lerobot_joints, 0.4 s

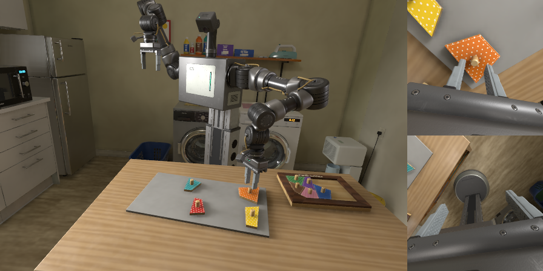R joints 161 19 -121 122 -49 54 -166, 360 -140 473, 0 0 -100, 0 -100 0, 110. L joints 81 78 -102 114 -71 -10 -77, 357 503 63, -1 0 -100, -37 -93 0, 36. Torso joints 765. Base. Camera 1127 900 543, -72 -62 -32, -66 75 5
{"right_j1.pos": 160.7, "right_j2.pos": 19.5, "right_j3.pos": -120.6, "right_j4.pos": 121.7, "right_j5.pos": -49.4, "right_j6.pos": 54.2, "right_j7.pos": -165.8, "right_grip.pos": 100, "left_j1.pos": 80.7, "left_j2.pos": 78.2, "left_j3.pos": -102.2, "left_j4.pos": 114.0, "left_j5.pos": -71.4, "left_j6.pos": -9.9, "left_j7.pos": -77.4, "left_grip.pos": 33, "t1.pos": 765.2, "forward.pos": 0.0, "left.pos": 0.0, "turn_left.pos": 0.0}

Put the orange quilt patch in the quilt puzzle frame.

{"right_j1.pos": 160.7, "right_j2.pos": 19.4, "right_j3.pos": -120.6, "right_j4.pos": 121.7, "right_j5.pos": -49.4, "right_j6.pos": 54.2, "right_j7.pos": -165.9, "right_grip.pos": 100, "left_j1.pos": 78.7, "left_j2.pos": 77.6, "left_j3.pos": -102.8, "left_j4.pos": 112.4, "left_j5.pos": -68.8, "left_j6.pos": -10.9, "left_j7.pos": -78.7, "left_grip.pos": 33, "t1.pos": 765.1, "forward.pos": 0.0, "left.pos": 0.0, "turn_left.pos": 0.0}
